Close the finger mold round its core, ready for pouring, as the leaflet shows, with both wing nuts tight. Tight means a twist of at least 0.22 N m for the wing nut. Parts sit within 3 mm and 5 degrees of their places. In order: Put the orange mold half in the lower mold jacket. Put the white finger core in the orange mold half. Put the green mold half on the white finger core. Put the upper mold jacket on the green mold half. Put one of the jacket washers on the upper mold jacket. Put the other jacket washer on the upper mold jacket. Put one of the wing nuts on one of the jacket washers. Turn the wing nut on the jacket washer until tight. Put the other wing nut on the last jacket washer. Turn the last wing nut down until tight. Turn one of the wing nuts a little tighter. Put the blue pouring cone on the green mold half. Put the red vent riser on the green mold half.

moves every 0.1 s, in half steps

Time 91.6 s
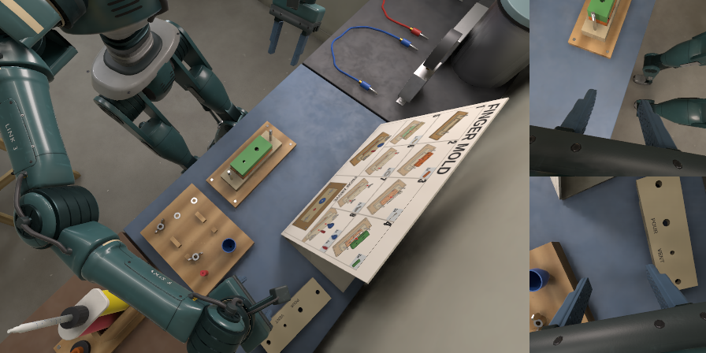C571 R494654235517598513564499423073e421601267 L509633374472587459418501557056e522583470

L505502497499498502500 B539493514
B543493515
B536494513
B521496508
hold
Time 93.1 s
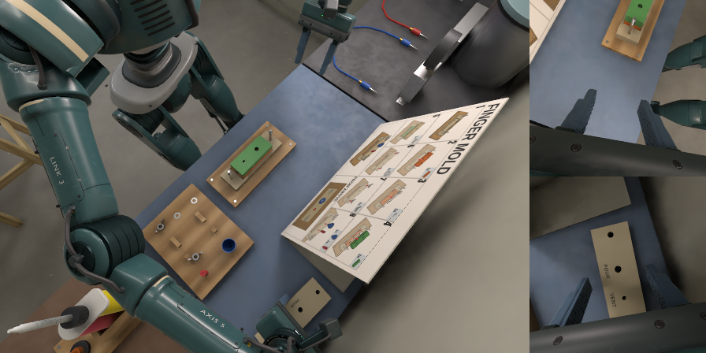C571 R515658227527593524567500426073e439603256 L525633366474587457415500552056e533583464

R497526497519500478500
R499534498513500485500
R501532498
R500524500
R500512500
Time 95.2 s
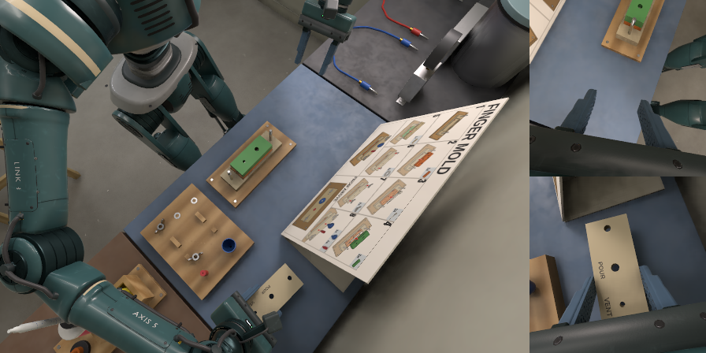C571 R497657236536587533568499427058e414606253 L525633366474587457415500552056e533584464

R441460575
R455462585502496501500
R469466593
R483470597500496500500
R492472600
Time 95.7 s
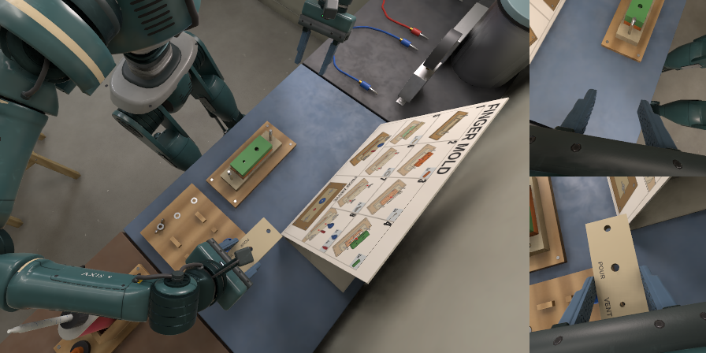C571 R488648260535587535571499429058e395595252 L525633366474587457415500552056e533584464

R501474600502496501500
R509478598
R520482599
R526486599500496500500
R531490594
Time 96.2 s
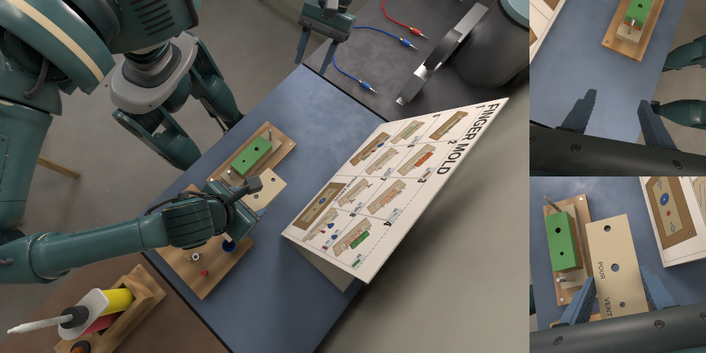C571 R492643287534587536573500431058e398598252 L525633366474587457415500552056e533583464

R535494587502496499500
R538500577
R538504565500498500500
R534508549500498500500
R530510534
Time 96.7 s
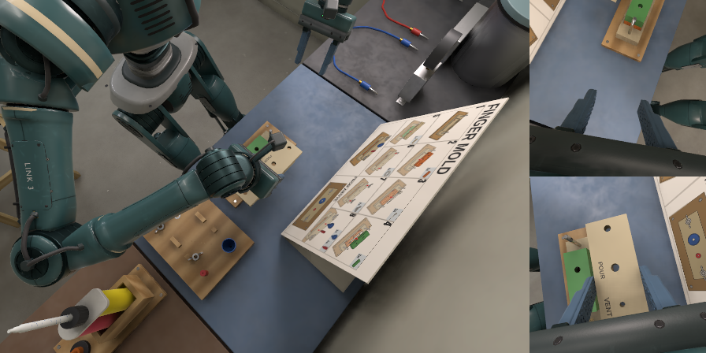C571 R501644305534587537574500433058e414611255 L525633366474587457415500552056e533583464

R521508521
R510504509
hold
hold
R486500513
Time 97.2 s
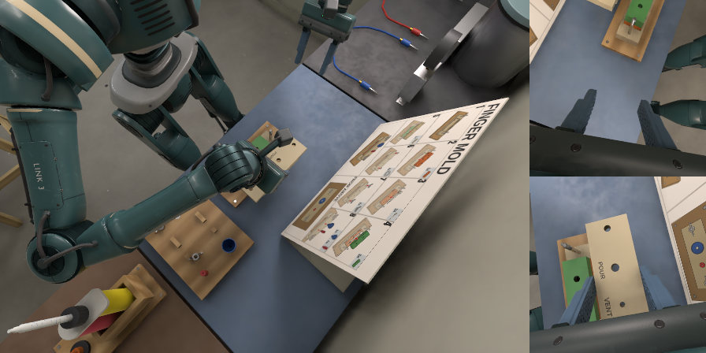C571 R503645307534586537574500433058e418613256 L525633366474587457415500552056e533583464

R472502525
R463504533
R463504535
R463504533
R468504530
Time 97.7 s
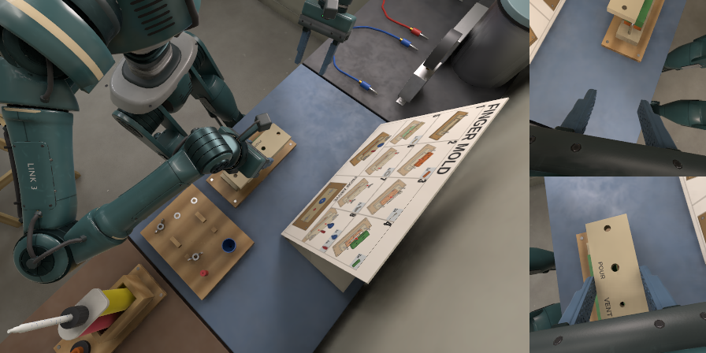C571 R494646316534586537574500433058e413613256 L525633366474587457415500552056e533584464

R474502524
R480502517
R489500509
hold
hold
hold
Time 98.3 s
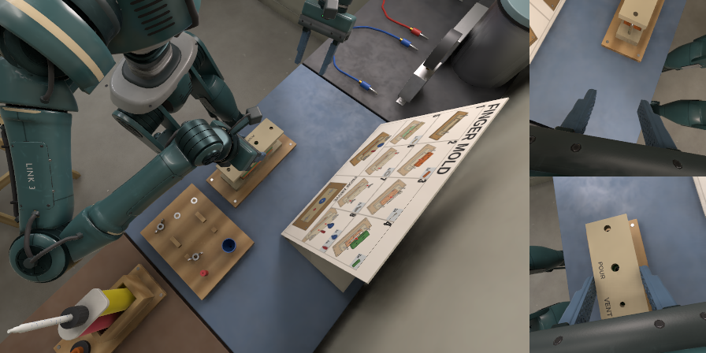C571 R490647319534586537574500433058e411613257 L525633366474587457415500552056e533584464

R500502500
R500506500
R500510500
R500512500
R500516500
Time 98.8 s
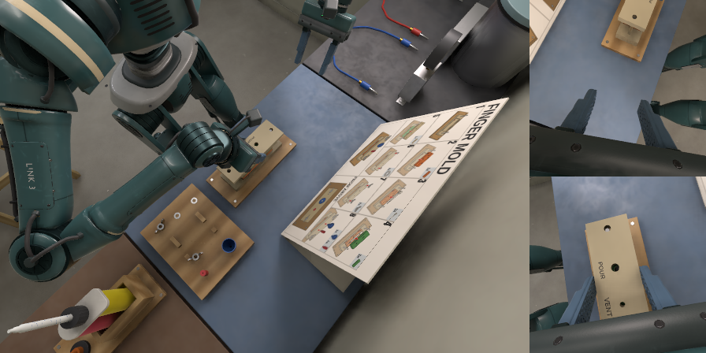C571 R490649319534586538574500433058e410614257 L525633366474587457415500552056e533583464

R500512500
R500510500
R499510498
R499510498
R501506498
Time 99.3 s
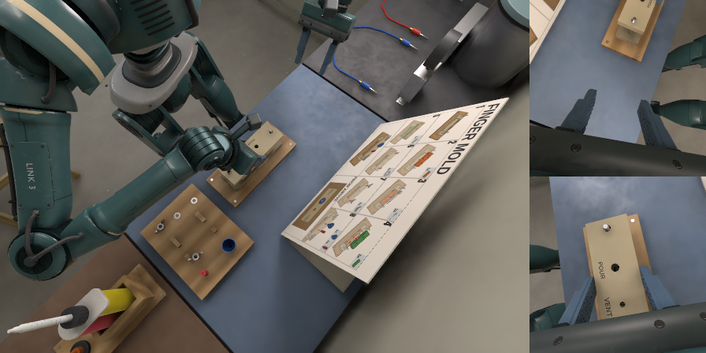C571 R490652319534586538574500433058e409614257 L525633366474587457415500552056e533583464

hold
R502502499
R502500501
hold
R502500501
hold
R499500502
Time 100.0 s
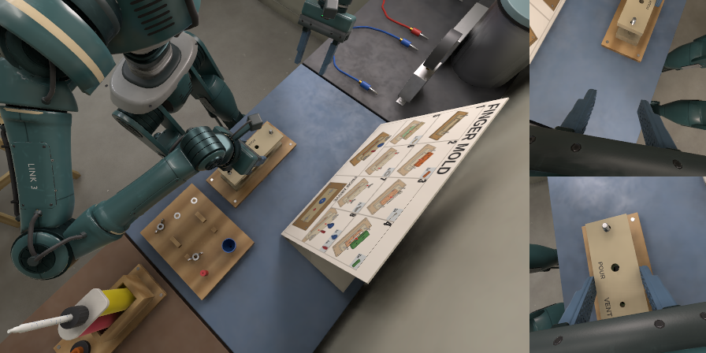C571 R490652319534586538574500433058e410615258 L525633366474587457415500552056e533583464

hold
R498500499
R498502499
R500504500
R502506499
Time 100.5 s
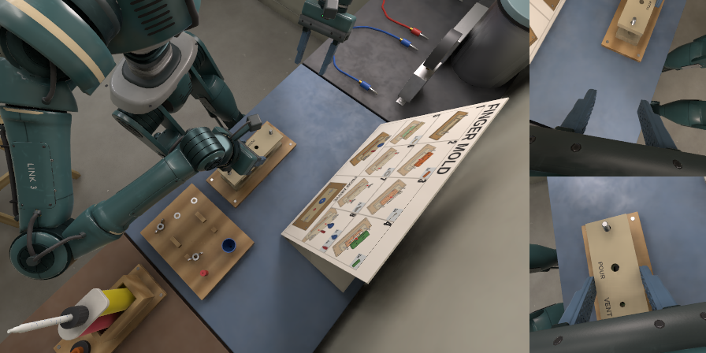C571 R490653319534586538574500433058e409615258 L525633366474587457415500552056e533583464

R501506498
R500506500
hold
hold
R500500500500500500500
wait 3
R500498500
hold
hold
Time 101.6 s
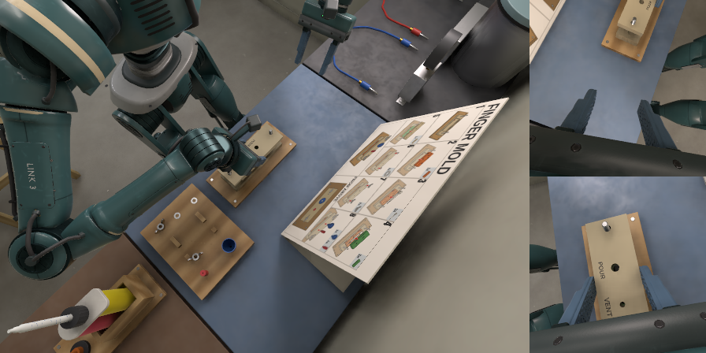C571 R490653319535586538574500433058e409615258 L525633366474587457415500552056e533584464

hold
R500500500500500500512
hold
hold
hold
R500498500
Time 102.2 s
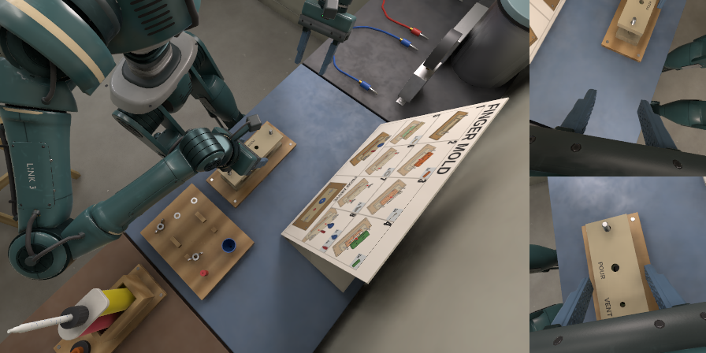C571 R490653319535586538574500433070e409615258 L525633366474587457415500552056e533583464

R500488500499502502500
R501478496499504502500
R502468484499512502500
R505462468498522501500
R509462453497528503500
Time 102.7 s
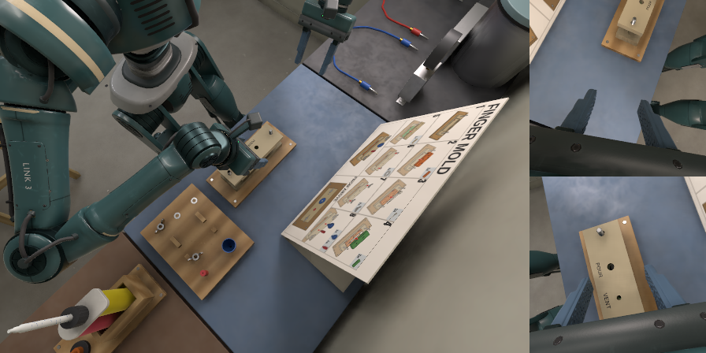C571 R491646316537587534568500426070e409612256 L525633366474587457415500552056e533583464

R511468441499532504500
R510476434499534504500
R509482434497532503500
R510486436498530501500
R509490440499528502500
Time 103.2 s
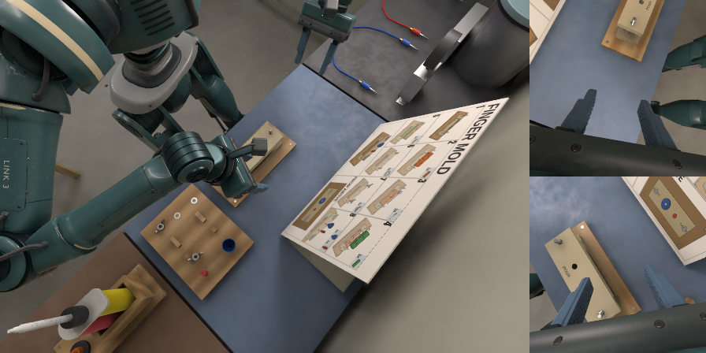C571 R494640298543588520543500410070e405605253 L525633366474587457415500552056e533584464

R507494446499524502500
R507498454499520502500
R504500464499516502500
R503502474498512501500
R502502486498508501500
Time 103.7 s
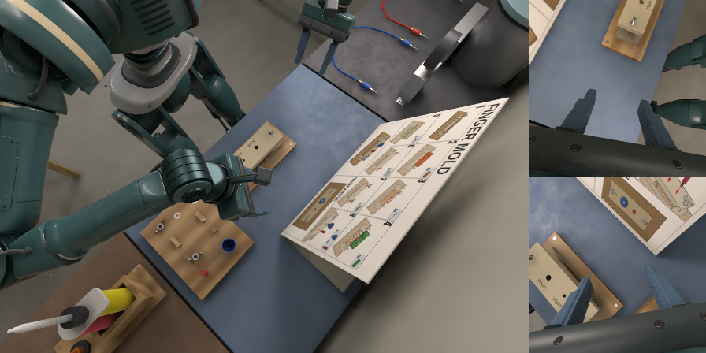C571 R495639287544589512526500403070e402602253 L525633366474587457415500552056e533583464

hold
hold
hold
B496501497
R500500500 B485504487
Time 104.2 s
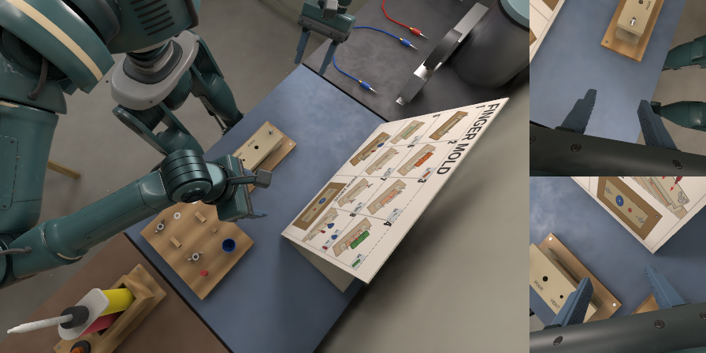C571 R494639287544589511524500403070e402602253 L525633366473587458415500553056e533583464

B469508474
R495498503501500498500 B456512464
B450514459
B451513460
B459511466
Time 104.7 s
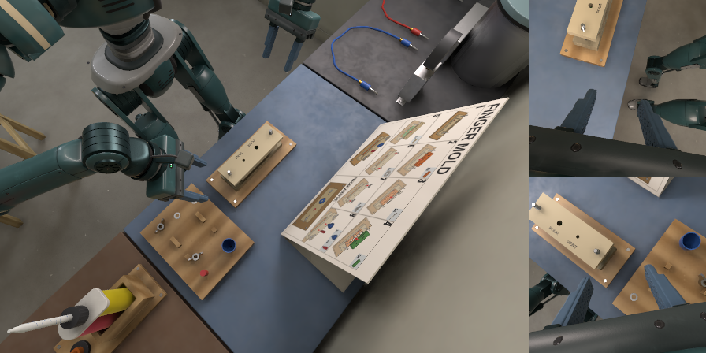C571 R462639296545589505510500401070e368602273 L503633371468587462423500564056e526583466

B472508476
B488503489
hold
hold
hold
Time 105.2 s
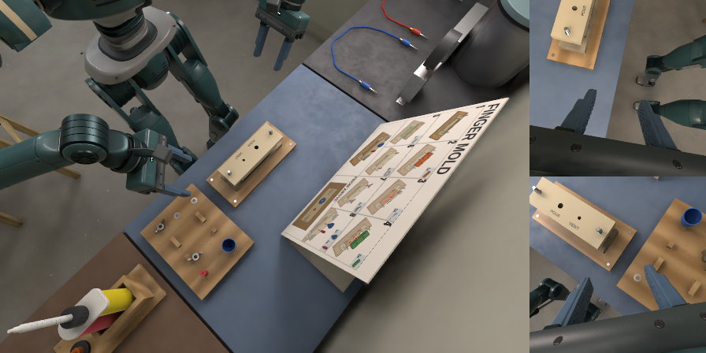C571 R456640298545589503507500400070e358602281 L499633371467587463425500566056e524583467

hold
hold
hold
R500502492500506500460
R500504485500512500460
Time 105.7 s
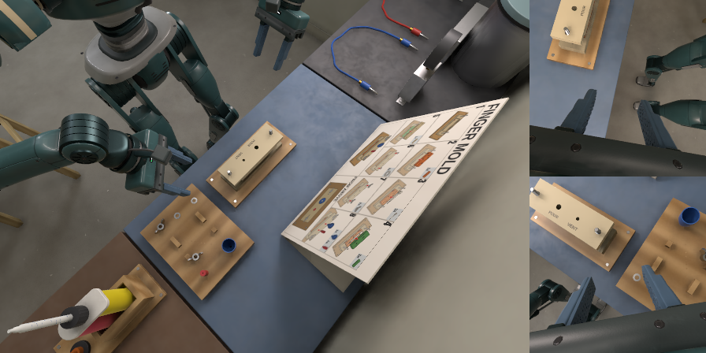C571 R455640297545589502504500400059e358602281 L499633371467587463425500566056e524583466

R500514479500520500462
R500524477500526500500
R500534479500530500500
R502538480500532500500
R501540484500532500500
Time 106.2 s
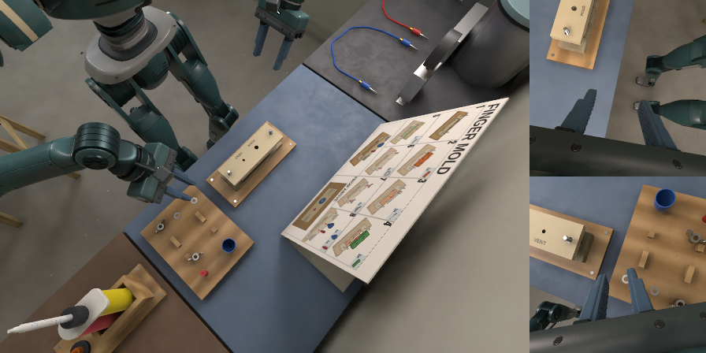C571 R456647291545589490478500402026e357605282 L499633371467587463425500566056e524583466

R499538487499530502500
R498532491499526502500
R500526494500522500500
R499522496500516500500
R499518498500512500500
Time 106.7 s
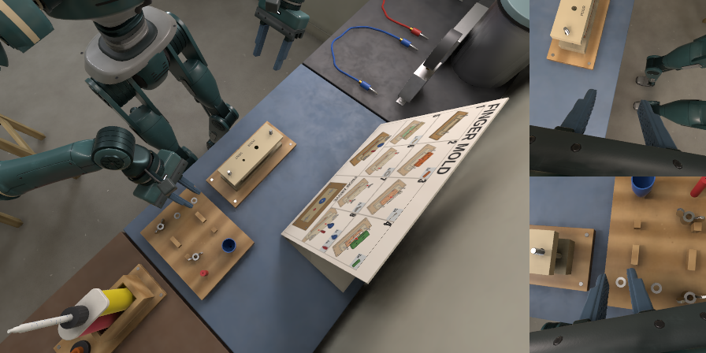C571 R455655289541589482458500409026e359611284 L499633371467587463425500566056e524583466

R499510498500508500500
hold
hold
hold
R499504502
R499510502
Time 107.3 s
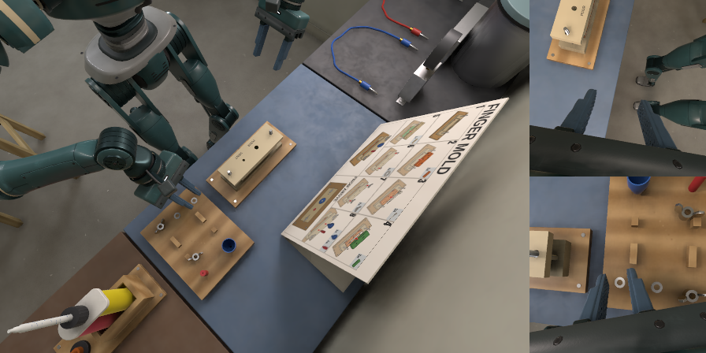C571 R455657289541589481456500410026e359612285 L499633371467587463425500566056e524583466

R499512502
R500512500498500499500
R500512500
R500510500
R500510500
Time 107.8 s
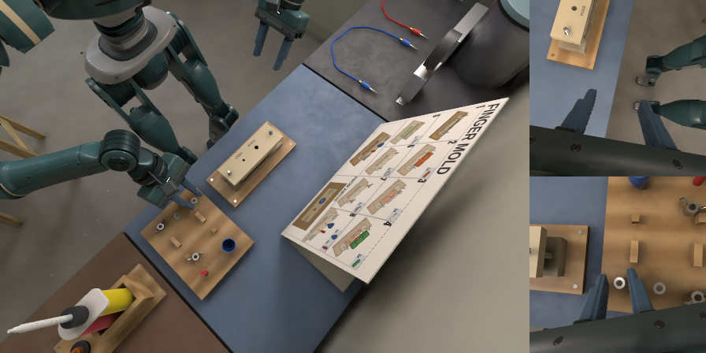C571 R455660289541589480456500410026e359613285 L499633371467587463425500567056e524583466

R500512500
R500510500
R500508500
R500508500
R500500500
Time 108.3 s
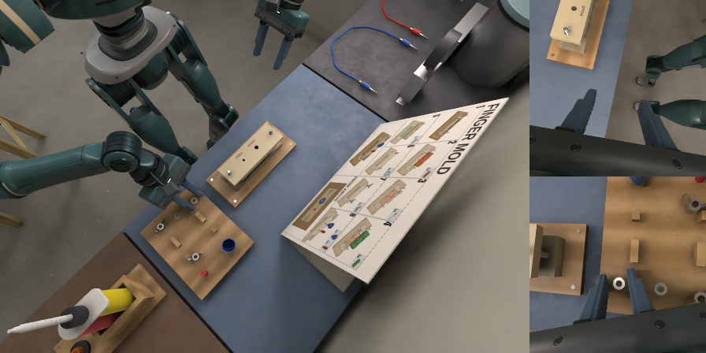C571 R455661289541589479456500410026e359613286 L499633372467587462425500567056e524583466

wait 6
R500502500
hold
hold
R500502500500500500483
hold
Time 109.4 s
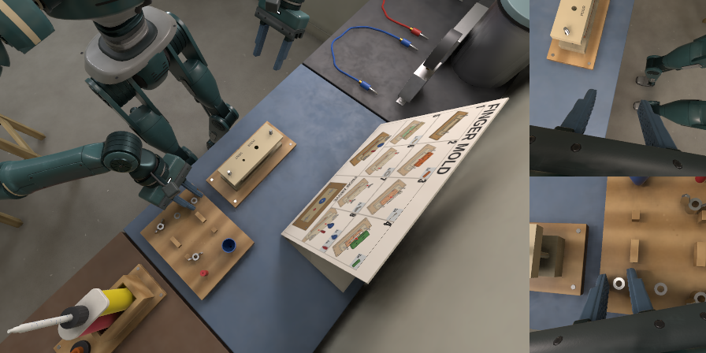C571 R455661289541589479456499410021e359613286 L499633371467587463425500567056e524583466

hold
hold
hold
hold
R502492501502498501494
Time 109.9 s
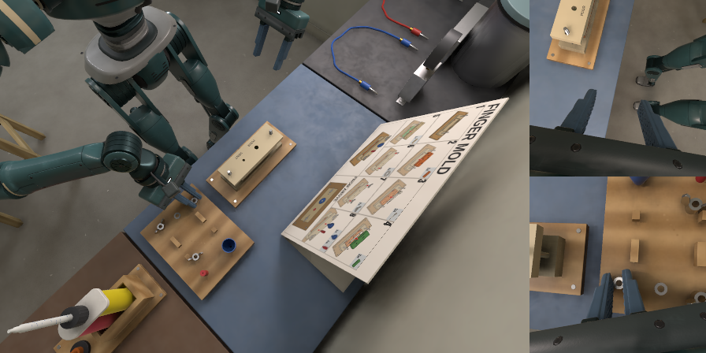C571 R455661290541589480456500410014e359613286 L499633371467587463425500566056e524583467

R505476504
R516456515500496500500
R531446530500492500500
R548446545499490502500
R561452557499490502500
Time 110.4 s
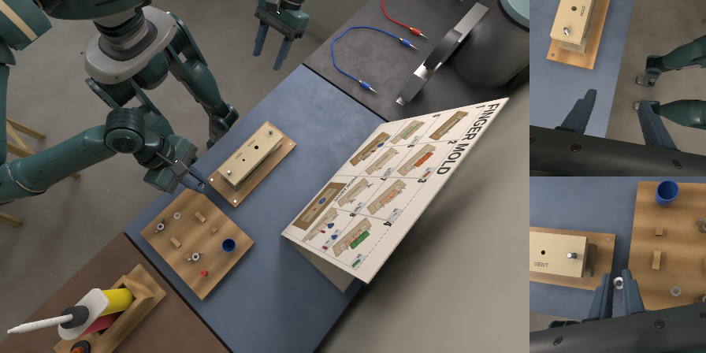C571 R463649297542589483462500407014e368616284 L499633371467587463425500566056e524583466

R567462565500488500500
R570470568500488500500
R572478568500488500500
R573484571500488500500
R572488568501490498500
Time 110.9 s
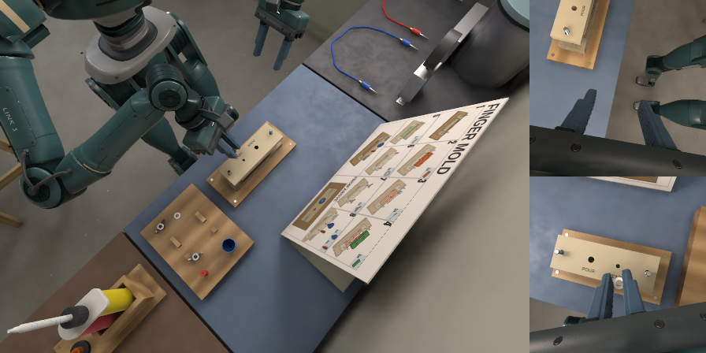C571 R483642316543589487472499404014e396622289 L499633371467587463425500566056e524583466

R569494565502490499500
R560500559502490501500
R552506552500492500500
R542510541501494498500
R533512530501494498500
